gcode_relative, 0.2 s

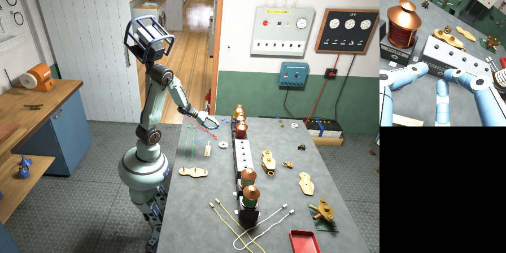R 401 204 235, 89 -9 -44, -9 -100 1, 18, tips 0 -32 146, 9 5 146, -9 5 146. Base. Camera 381 -1219 1196, -9 82 -57, 99 12 1

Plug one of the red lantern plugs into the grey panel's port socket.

G91 G1 X0.0 Y0.0 Z0.0 A0.0 B0.0 C0.0 S18.2
M100 (base) 20.7 -10.8 2.5
